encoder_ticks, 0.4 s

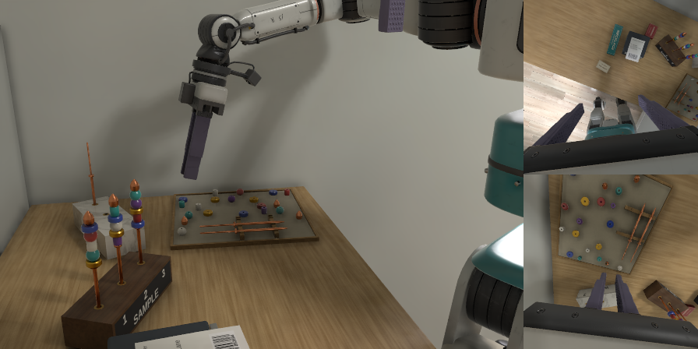R joints 81 119 -93 108 -89 63 13, 271 -611 118, 26 -4 -96, 41 91 7, 22. L joints 130 2 -92 77 -51 98 -103, 369 -51 403, 0 0 -100, 0 -100 0, 128. Torso joints 381. Base. Camera 770 158 416, -63 -71 -32, -75 66 0
2971,3402,993,3275,1041,2766,2196,22,3529,2072,1002,2922,1472,3167,876,128,381,0,0,2048

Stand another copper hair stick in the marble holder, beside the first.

2937,3335,1017,3270,1080,2939,2291,22,3528,2073,1002,2923,1472,3166,876,128,382,0,0,2048
